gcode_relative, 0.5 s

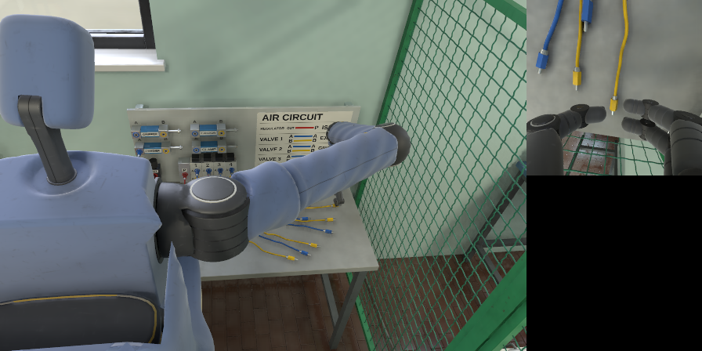R 739 -753 56, 1 -13 -99, 99 12 -1, 23, tips 0 -23 159, 15 22 160, -15 22 160. Base. Camera -428 -253 1289, 73 -11 -68, -11 -99 5

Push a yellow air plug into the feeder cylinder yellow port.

G91 G1 X-0.3 Y-2.2 Z-6.8 A0.0 B0.0 C0.0 S22.9
